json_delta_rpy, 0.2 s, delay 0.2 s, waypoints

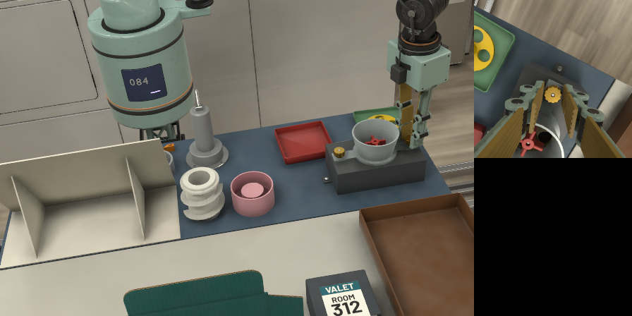R 677 650 103, 0 0 -100, 95 32 0, 31. Camera 1817 169 1037, -78 4 -63, 13 99 -10

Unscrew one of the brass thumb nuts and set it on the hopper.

{"arm": {"position": {"x": -0.1, "y": -0.1, "z": -1.0}, "rotation": {"roll": 0.0, "pitch": 0.5, "yaw": -38.4}}}
